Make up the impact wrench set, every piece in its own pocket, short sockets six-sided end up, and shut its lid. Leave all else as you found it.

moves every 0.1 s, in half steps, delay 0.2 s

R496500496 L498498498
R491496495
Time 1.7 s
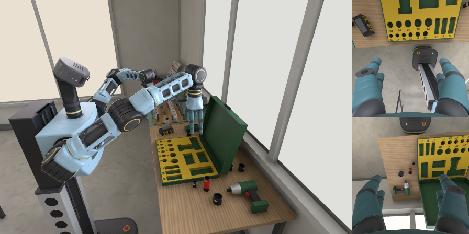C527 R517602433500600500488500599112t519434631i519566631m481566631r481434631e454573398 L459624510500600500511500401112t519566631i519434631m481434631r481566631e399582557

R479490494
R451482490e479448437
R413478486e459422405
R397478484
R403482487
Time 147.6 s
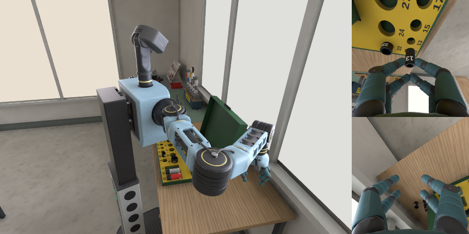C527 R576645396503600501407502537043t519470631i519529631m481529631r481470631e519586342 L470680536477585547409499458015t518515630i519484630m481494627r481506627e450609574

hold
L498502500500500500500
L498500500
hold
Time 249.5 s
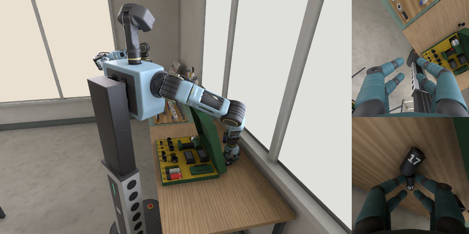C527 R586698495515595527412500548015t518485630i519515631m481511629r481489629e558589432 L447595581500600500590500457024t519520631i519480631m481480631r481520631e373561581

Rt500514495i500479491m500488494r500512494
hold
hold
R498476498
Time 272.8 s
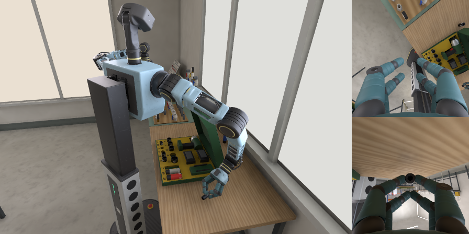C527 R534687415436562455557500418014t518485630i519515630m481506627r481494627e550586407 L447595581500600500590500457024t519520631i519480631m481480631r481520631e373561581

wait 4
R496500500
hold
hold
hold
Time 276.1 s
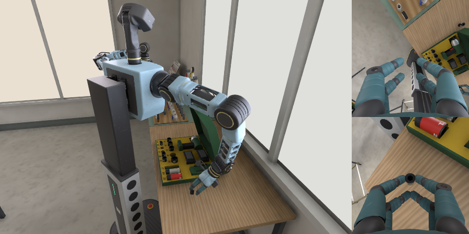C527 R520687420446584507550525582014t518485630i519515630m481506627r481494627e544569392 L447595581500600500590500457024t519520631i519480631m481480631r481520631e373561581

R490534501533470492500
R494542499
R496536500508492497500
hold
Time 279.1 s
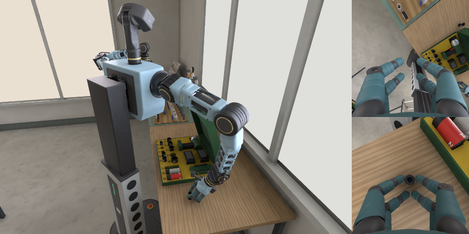C527 R518697420449585516532501595021t518481631i519518630m481509628r481491628e545576394 L447595581500600500590500457024t519520631i519480631m481480631r481520631e373561581

Rt500499500m500508502r500492502
Rm500507502r500493502
hold
Rm500503501r500497501
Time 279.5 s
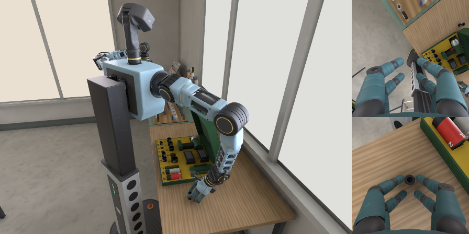C527 R518697420449584516532501595023t518481631i519519631m481517630r481483630e545576394 L447595581500600500590500457024t519520631i519480631m481480631r481520631e373561581

Ri500501501
hold
R498496498t500493501i500507501m500507501r500493501
R498474500i500507500r500492501
R498444500t500494500m500506500
R494410503502498498500r500497500
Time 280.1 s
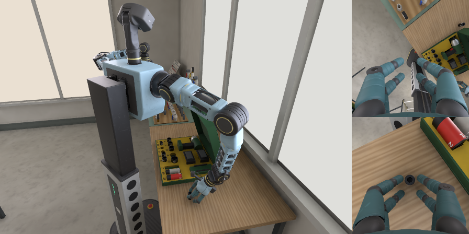C527 R518697420449585516532501595033t518475631i519524632m481524631r481476631e544576394 L447595581500600500590500457024t519520631i519480631m481480631r481520631e373561581

R487390507502496496500
R484398514505494494500m500501500
R490420521507490491500
R523446529510486487500
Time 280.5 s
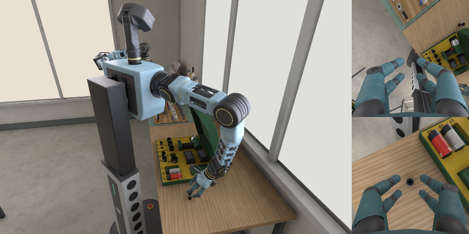C527 R517682421451585516531500595038t518473631i519527631m481527631r481473631e542562389 L447595581500600500590500457024t519520631i519480631m481480631r481520631e373561581

R564464536512480483500
R608478539512476481500
R638484542512474479500
R656490542513472477500
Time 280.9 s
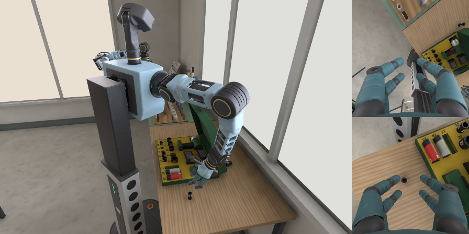C527 R524675426456588516522493597038t518473631i519527631m481527631r481473631e540556388 L447595581500600500590500457024t519520631i519480631m481480631r481520631e373561581

R664494543513472477500
R666496545511472475500
R665498551511472475500
R660500563511470473500
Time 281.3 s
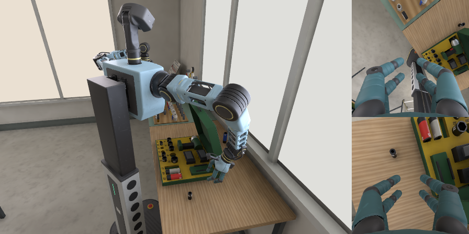C527 R549674432463592516506485599038t518473631i519527631m481527631r481473631e542561390 L447595581500600500590500457024t519520631i519480631m481480631r481520631e373561581

R654504576509468473500
R640508596509468471500
R620512614507466471500
R587516637507466471500
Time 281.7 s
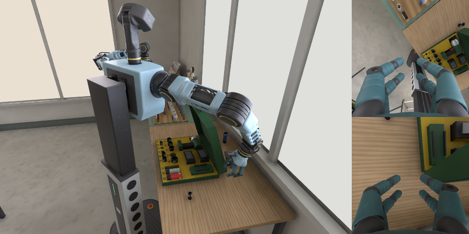C527 R573675443473595516487480597038t518473631i519527631m481527631r481473631e547570396 L447595581500600500590500457024t519520631i519480631m481480631r481520631e373561581

R555520653505466470500e537566583
R525526666505468472500e534562590
R507528666505470474500
R499530647502476478500
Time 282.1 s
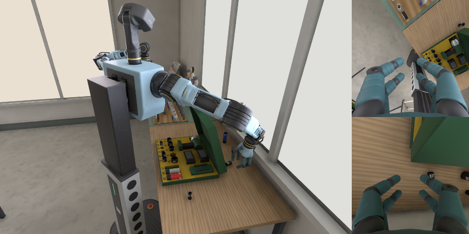C527 R585678464483597516468480592038t518473631i519527631m481527631r481473631e553581408 L447595581500600500590500457024t519520631i519480631m481480631r481520631e373561581

R495532618502480482500
R495538576
R495544542
R496536516
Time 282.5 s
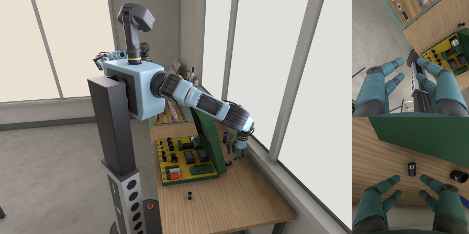C527 R585683484490598515455482588038t518473631i519527631m481527631r481473631e555589420 L447595581500600500590500457024t519520631i519480631m481480631r481520631e373561581

hold
hold
R498502498500500498500
hold
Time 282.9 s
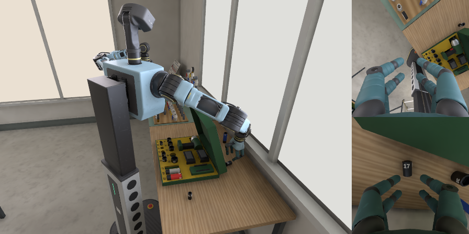C527 R585687486491598515454483587038t518473631i519527631m481527631r481473631e555591423 L447595581500600500590500457024t519520631i519480631m481480631r481520631e373561581

hold
R498504498
R496512498
R494524497
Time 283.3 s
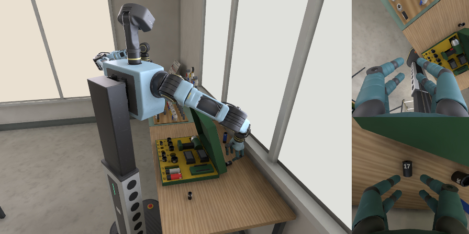C527 R585688486492599515454483587038t518473631i519527631m481527631r481473631e555591423 L447595581500600500590500457024t519520631i519480631m481480631r481520631e373561581

R494534497
R496544500
R498550500
R498548500
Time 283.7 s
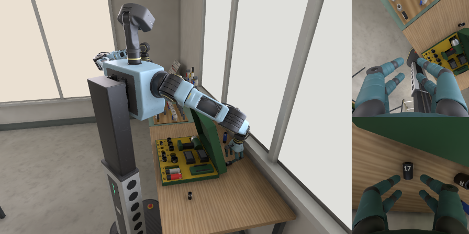C527 R584692486492599515454483587038t518473631i519527631m481527631r481473631e554594425 L447595581500600500590500457024t519520631i519480631m481480631r481520631e373561581

R498542500
hold
R498514500
hold
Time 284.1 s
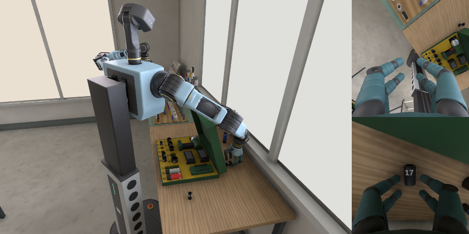C527 R584699486492598515454483587038t518473631i519527631m481527631r481473631e553598429 L447595581500600500590500457024t519520631i519480631m481480631r481520631e373561581

R498502498
Rr500499500
R498502498502498500500
hold
hold
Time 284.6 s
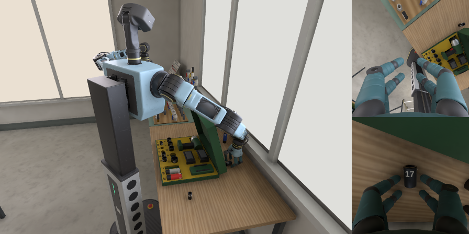C527 R584700486492599515454483587038t518473631i519527631m481527631r481474631e553598429 L447595581500600500590500457024t519520631i519480631m481480631r481520631e373561581

Rt500499501r500498500
Rt500505501i500494500m500494500r500505500
Rt500511500i500488500m500488500r500511500
Rt500512500i500488500m500488500r500511500
Rt500503500i500498500m500498500r500502500
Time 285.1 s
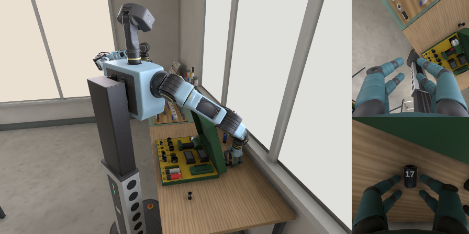C527 R584700486492598515453483587033t518475631i519525631m481524631r481475631e553598429 L447595581500600500590500457024t519520631i519480631m481480631r481520631e373561581

Rt500506498i500488496m500491497r500509497
R498500500t500512494i500478490m500482491r500517492
Rt500517492i500472486m500476488r500524488
Rt500516493m500483491r500517491
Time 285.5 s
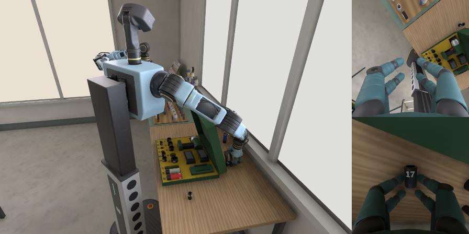C527 R584700486492598516453482587022t518482631i519519631m481514630r481485630e553598429 L447595581500600500590500457024t519520631i519480631m481480631r481520631e373561581

Rt500518494i500472487m500487494r500513494
hold
hold
hold
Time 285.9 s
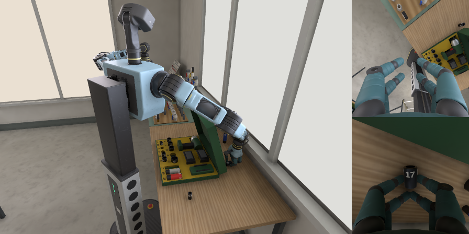C527 R584700486492598516453482587020t518483630i519518631m481505626r481494626e553598429 L447595581500600500590500457024t519520631i519480631m481480631r481520631e373561581

hold
hold
hold
R500498500
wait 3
R500474498
R500452496
R502434482500496500500
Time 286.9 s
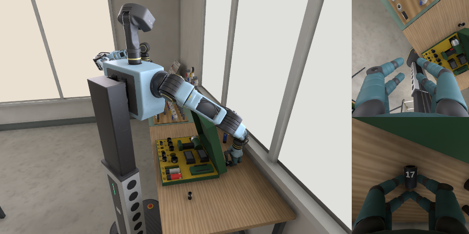C527 R584700486492598516453482587020t518483631i519519631m481505627r481494627e553598429 L447595581500600500590500457024t519520631i519480631m481480631r481520631e373561581

R502432466498492500500
R502430430498484498500
R504428396496476498500
R505428366496470498500
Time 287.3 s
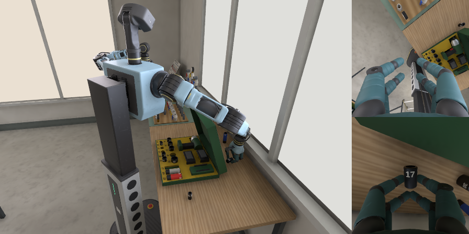C527 R585690482492599515450483585020t518483631i519519631m481505627r481494627e554592421 L447595581500600500590500457024t519520631i519480631m481480631r481520631e373561581

R505430348494466497500
R498434341494464497500
R488438340492460497500
R466448343490456499500
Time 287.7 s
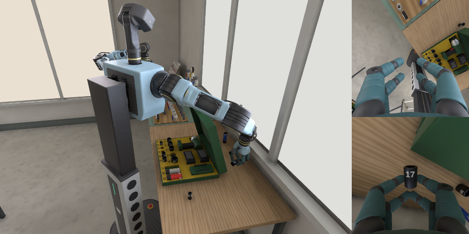C527 R586679461493599512437486576020t518483631i519519631m481505627r481494627e552580406 L447595581500600500590500457024t519520631i519480631m481480631r481520631e373561581

R441460350490452501500
R407478367490450503500
R380494388490448503500
R359514413489448505500
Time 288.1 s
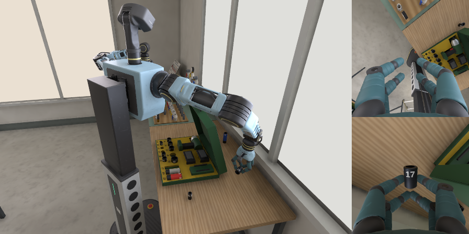C527 R579673438492600505421490560020t518483631i519519631m481505627r481494627e545566394 L447595581500600500590500457024t519520631i519480631m481480631r481520631e373561581

R348528434489448507500
R353546451493448509500
R370560461499446510500
R406578473509446511500
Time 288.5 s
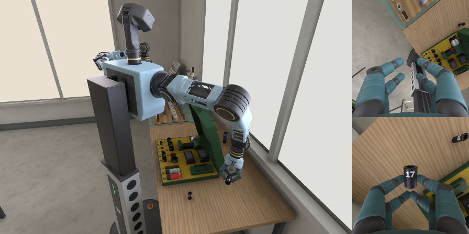C527 R558676426490599497407491537020t518483631i519519631m481505627r481494627e542559390 L447595581500600500590500457024t519520631i519480631m481480631r481520631e373561581

R441590485515448512500
R471592493515458512500
R486584496511472507500
R494558499
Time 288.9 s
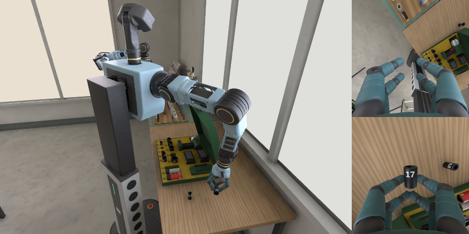C527 R546689423484599499402484510020t518483631i519519631m481505627r481494627e544566392 L447595581500600500590500457024t519520631i519480631m481480631r481520631e373561581

R498532500504494500500
Rt500517493i500471486r500513493
hold
hold
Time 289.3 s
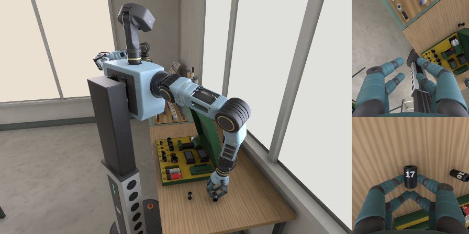C527 R546697423482598501402482503020t518483631i519519631m481505627r481494627e545572394 L447595581500600500590500457024t519520631i519480631m481480631r481520631e373561581

hold
R498500500
R498504500498500500500
R498508500
R498512498496500500500
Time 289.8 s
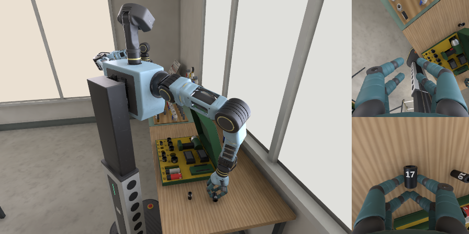C527 R546697423483598501402483503020t518483631i519519631m481505627r481494627e545573394 L447595581500600500590500457024t519520631i519480631m481480631r481520631e373561581

R498514498
R498514498
R498514500498500500500
R498512500
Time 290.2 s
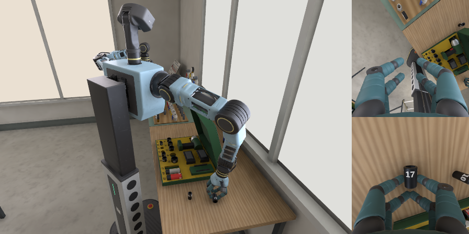C527 R546699423483598499402483503020t518483631i519519631m481505627r481494627e545575395 L447595581500600500590500457024t519520631i519480631m481480631r481520631e373561581

R498508500
R498498500
hold
hold
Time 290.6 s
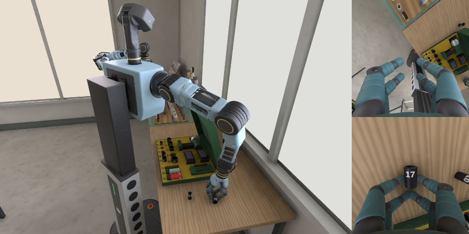C527 R546700423483598499402483503019t518483630i519519631m481505627r481494627e545576395 L447595581500600500590500457024t519520631i519480631m481480631r481520631e373561581

hold
hold
hold
Rt500514495i500476490m500490495r500511495
Rt500505498i500491497m500496498r500504498
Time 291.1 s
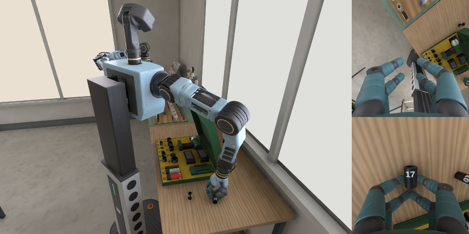C527 R546700423483598499402483503021t518482631i519519631m481505627r481493627e545576395 L447595581500600500590500457024t519520631i519480631m481480631r481520631e373561581

Rt500499500i500501500m500501500r500499500
Rt500497500i500503500m500503500r500497500
Rt500496500i500505500m500505500r500495500
Rt500496500
Ri500502500
Ri500499500
Rt500498500i500499500
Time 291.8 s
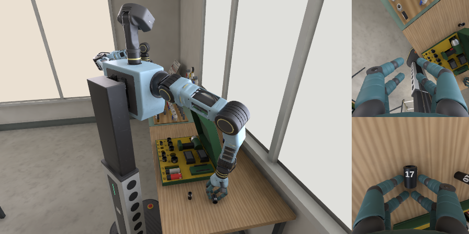C527 R546700423483598499402483503030t518478631i519524631m481510627r481488627e545576395 L447595581500600500590500457024t519520631i519480631m481480631r481520631e373561581

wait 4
R498502498
hold
hold
hold
R498476498t500487501i500510500m500517503r500484503
R496452498t500478501i500515500m500525504r500477504
R491432495502502500500t500481500m500523503r500478503
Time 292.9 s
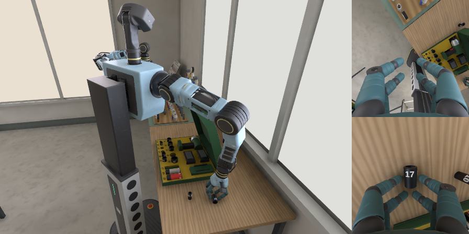C527 R546700423483598499402483503034t518475631i519525631m481513628r481485628e545575395 L447595581500600500590500457024t519520631i519480631m481480631r481520631e373561581

R477430489506506499500t500494499m500515501r500485501
R445436474516514500500t500502499m500508500
R411442454526522499500t500504500
R378450440536530500500
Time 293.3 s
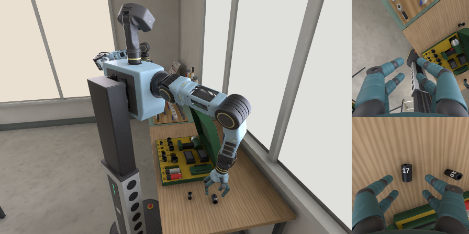C527 R543690422483599501402483505062t518459631i519538631m481536631r481464631e543566391 L447595581500600500590500457024t519520631i519480631m481480631r481520631e373561581

R361454434544532499500
R359452448550524500500
R369448469553512496500
R395444500551494490500
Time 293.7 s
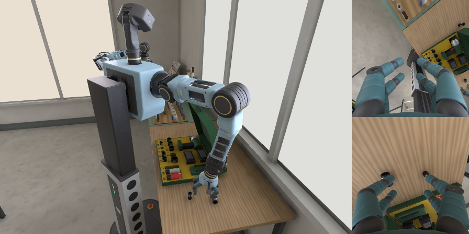C527 R525683413486596523403482516060t518461631i519538631m481538631r481462631e539555388 L447595581500600500590500457024t519520631i519480631m481480631r481520631e373561581

R427444526548480485500
R472456537545474479500
R512470538543476479500
R560494521545486479500
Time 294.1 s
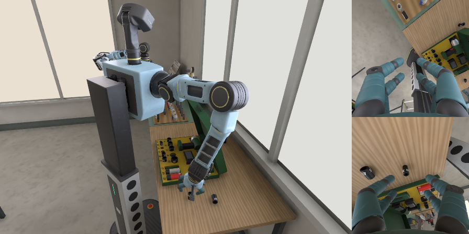C527 R512675415490588546401486506060t518461631i519538631m481538631r481462631e538552387 L447595581500600500590500457024t519520631i519480631m481480631r481520631e373561581

R600516505546494481500
R630534489546504485500
R643544480544508489500
R631548479537510492500
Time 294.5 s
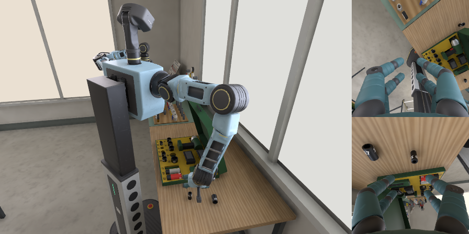C527 R524675418495576565400496498060t518461631i519538631m481538631r481462631e540558388 L447595581500600500590500457024t519520631i519480631m481480631r481520631e373561581

R611546480531510493500
R574546488521508494500
R541544495
R516534498
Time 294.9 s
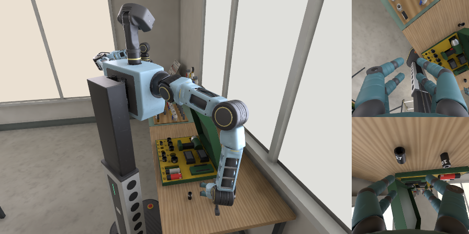C527 R542682415500563578400499501060t518461631i519538631m481538631r481462631e542573391 L447595581500600500590500457024t519520631i519480631m481480631r481520631e373561581

hold
hold
hold
hold
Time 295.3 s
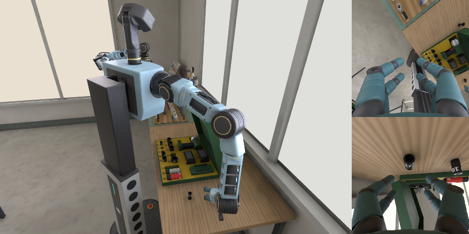C527 R545686415502561579400500503060t518461631i519538631m481538631r481462631e542579392 L447595581500600500590500457024t519520631i519480631m481480631r481520631e373561581

hold
R500514500t500512500i500488499m500489500r500511500
R500530500t500505500i500493499m500493500r500507500
R500548502t500503500i500497500m500496500r500504500
R500556504t500505500i500495500m500495500r500505500
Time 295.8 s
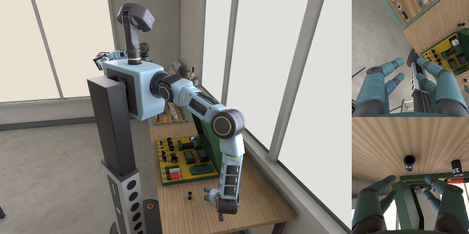C527 R545688415502561579400500503047t518469631i519532631m481532631r481468631e542581393 L447595581500600500590500457024t519520631i519480631m481480631r481520631e373561581

R499552506498500500500t500505500
R499540506t500505500
R500526504t500506499i500490498m500490498r500510498
Rt500501500i500499500m500499500r500501500
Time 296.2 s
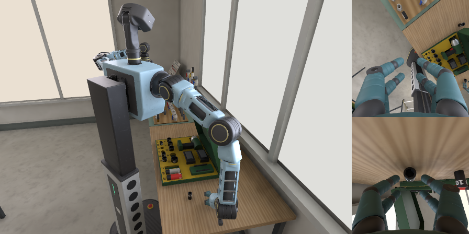C527 R545696415502561579400500503039t518472631i519528631m481528631r481472631e540589395 L447595581500600500590500457024t519520631i519480631m481480631r481520631e373561581

hold
Rm500503501r500497501
hold
hold
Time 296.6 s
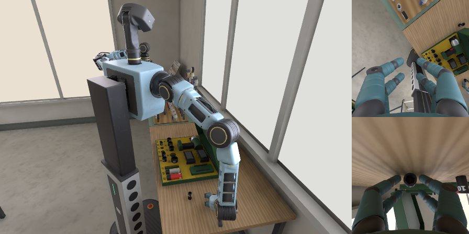C527 R545697416502562579400500503036t518474631i519526631m481526631r481474631e540591396 L447595581500600500590500457024t519520631i519480631m481480631r481520631e373561581

Rt500512500i500488500m500488500r500512500
hold
Rt500511500i500489500m500489500r500511500
Rt500503498i500494497m500494497r500506497
Rt500509495i500483492m500487493r500513493
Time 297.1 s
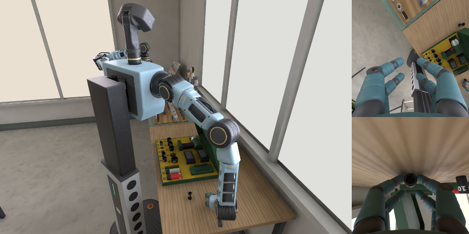C527 R545697416502562578400500503022t518482632i519520632m481516631r481484631e540591396 L447595581500600500590500457024t519520631i519480631m481480631r481520631e373561581

Rt500515492i500475487m500481489r500520489
Ri500475488m500483491
Rt500518493i500474488m500487494r500513494
hold
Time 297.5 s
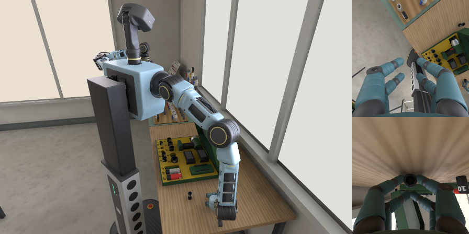C527 R545697416502562578400500503019t518483630i519518630m481506626r481495626e540591396 L447595581500600500590500457024t519520631i519480631m481480631r481520631e373561581

Rt500512496i500481493m500494498r500506498
Rt500507498i500488496m500501501r500499501
hold
hold
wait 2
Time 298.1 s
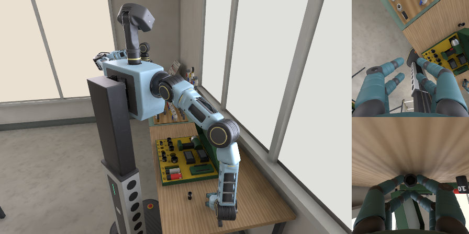C527 R545697416502562578400500503020t518482630i519518631m481507627r481493627e540591396 L447595581500600500590500457024t519520631i519480631m481480631r481520631e373561581

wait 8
R498484500
R498470500
R498454500
R498448500
R498446498
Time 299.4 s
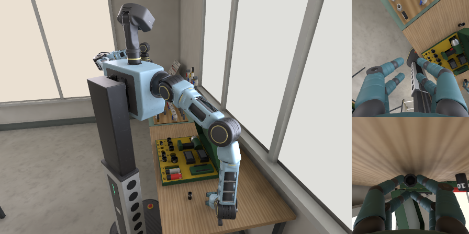C527 R545694416502562578400500503020t518482630i519518631m481507627r481493627e541587394 L447595581500600500590500457024t519520631i519480631m481480631r481520631e373561581

R498452500t500510497i500484494m500496498r500504498
R498466498t500511497i500481493m500494497r500506497
R498480500t500513496i500479492m500491496r500509496
Rt500515495i500476490m500490495r500510495
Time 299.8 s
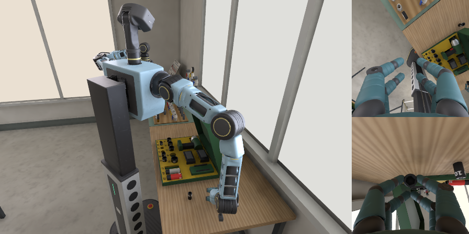C527 R545687416502562578400500503020t518482630i519518631m481507627r481494627e542579392 L447595581500600500590500457024t519520631i519480631m481480631r481520631e373561581

Rt500517493i500474488m500488493r500512493
Rt500517493i500473487m500487493r500513493
hold
R498494500
R498474500
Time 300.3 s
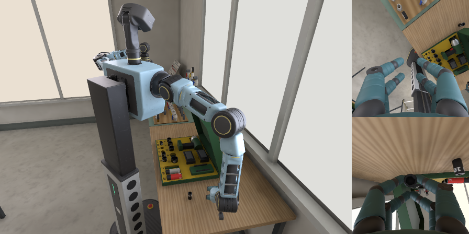C527 R545686416502562578400500503019t518483630i519518631m481506627r481495627e542578392 L447595581500600500590500457024t519520631i519480631m481480631r481520631e373561581

R498452500
R498442500499504508500
R496446500498510520500
R496464500493522540500
